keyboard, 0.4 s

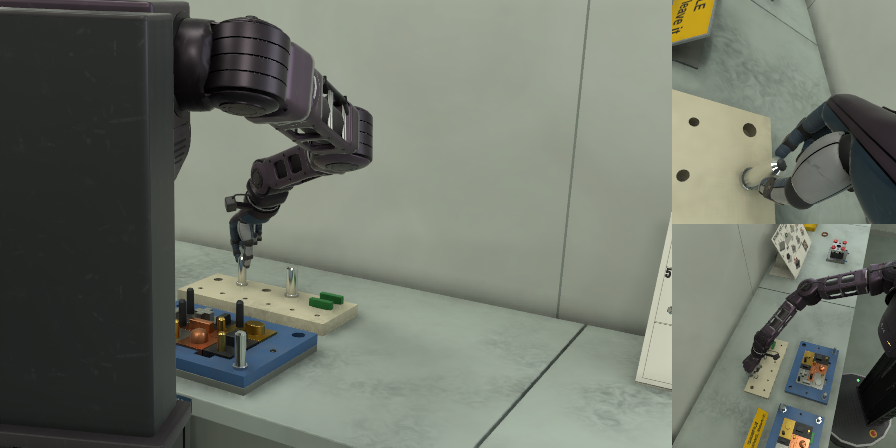R -157 480 1595, 0 100 0, -50 0 87, 11, tips 12 22 105, 13 56 106, 5 36 62, -8 34 55, -18 33 51. Base. Camera 1371, 1 25 97, 100 -3 0

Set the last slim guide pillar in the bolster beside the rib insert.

> a1 f1 x11 thumb 0 5 0 index 0 -5 0
